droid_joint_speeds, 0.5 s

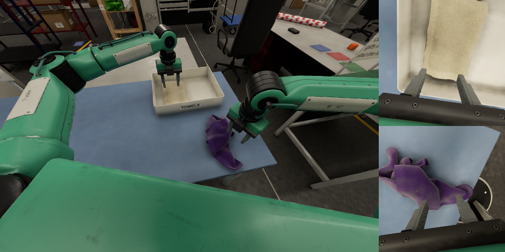R joints 96 40 -92 133 -87 88 -47, 398 -119 137, 3 0 -100, -64 -77 -2, 54. L joints 87 37 -83 88 86 -96 73, 653 201 132, 0 2 -100, 37 -93 -1, 60. Torso joints 564. Base. Head 10 55. Camera 127 12 543, 56 10 -82, 17 -98 0

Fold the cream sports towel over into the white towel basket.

[0.02, -0.16, 0.05, -0.22, 0.00, 0.03, -0.39, 0.50, 0.02, -0.10, -0.01, -0.23, -0.04, -0.02, -0.13, 0.43, 0.000, 0.000, 0.000, 0.000, 0.00, 0.00]
